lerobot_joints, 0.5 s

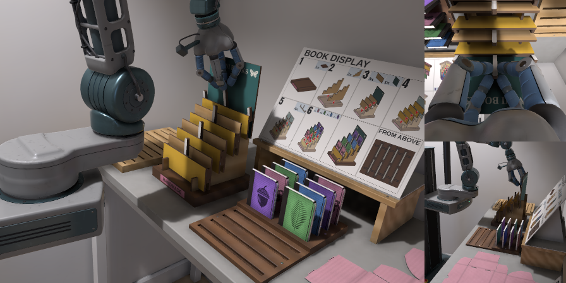R joints -11 -12 -21 125 9 53 -39, 539 122 291, 40 6 -92, 54 79 29, 17, tips 0 -18 156, 18 0 157, 0 18 157, -18 0 157. Torso joints 592. Base. Camera 2 -690 492, 50 79 -36, 86 -51 8
{"j1.pos": -10.9, "j2.pos": -11.7, "j3.pos": -21.2, "j4.pos": 124.5, "j5.pos": 9.3, "j6.pos": 53.2, "j7.pos": -39.0, "grip.pos": 11, "thumb_x.pos": 0.0, "thumb_y.pos": -18.5, "thumb_z.pos": 156.0, "index_x.pos": 18.1, "index_y.pos": 0.0, "index_z.pos": 157.1, "middle_x.pos": 0.0, "middle_y.pos": 17.9, "middle_z.pos": 156.9, "ring_x.pos": -18.4, "ring_y.pos": 0.0, "ring_z.pos": 156.9, "t1.pos": 592.0, "forward.pos": 0.0, "left.pos": 0.0, "turn_left.pos": 0.0}

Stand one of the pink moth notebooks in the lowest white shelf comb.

{"j1.pos": -8.4, "j2.pos": -11.4, "j3.pos": -24.5, "j4.pos": 122.0, "j5.pos": 8.5, "j6.pos": 60.6, "j7.pos": -41.3, "grip.pos": 14, "thumb_x.pos": 0.0, "thumb_y.pos": -21.1, "thumb_z.pos": 157.0, "index_x.pos": 21.8, "index_y.pos": 0.0, "index_z.pos": 157.0, "middle_x.pos": 0.0, "middle_y.pos": 21.6, "middle_z.pos": 156.9, "ring_x.pos": -21.3, "ring_y.pos": 0.0, "ring_z.pos": 156.9, "t1.pos": 592.0, "forward.pos": 0.0, "left.pos": 0.0, "turn_left.pos": 0.0}
